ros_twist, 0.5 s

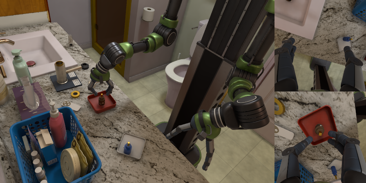R 517 -199 92, -7 1 -100, -92 38 7, 40, tips 0 -29 145, 12 29 147, -12 28 146. L 478 300 215, 34 0 -94, 24 -97 9, 126, tips 0 75 145, 12 -74 147, -12 -74 147. Base. Camera 885 431 776, -52 -53 -67, -78 61 13

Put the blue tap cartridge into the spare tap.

right_twist: {linear: {x: 0.035, y: 0.208, z: 0.005}, angular: {x: 0.01, y: -0.01, z: 0.41}}
right_gripper: {position: 0.043}
right_thumb: {thumb_x: 0.000, thumb_y: 0.000, thumb_z: 0.000}
right_index: {index_x: 0.000, index_y: 0.000, index_z: 0.000}
right_middle: {middle_x: 0.000, middle_y: 0.000, middle_z: 0.000}
left_twist: {linear: {x: 0.000, y: 0.000, z: 0.000}, angular: {x: 0.00, y: 0.00, z: 0.00}}
left_gripper: {position: 0.126}
left_thumb: {thumb_x: 0.000, thumb_y: 0.000, thumb_z: 0.000}
left_index: {index_x: 0.000, index_y: 0.000, index_z: 0.000}
left_middle: {middle_x: 0.000, middle_y: 0.000, middle_z: 0.000}
cmd_vel: {linear: {x: 0.000, y: 0.000}, angular: {z: 0.000}}
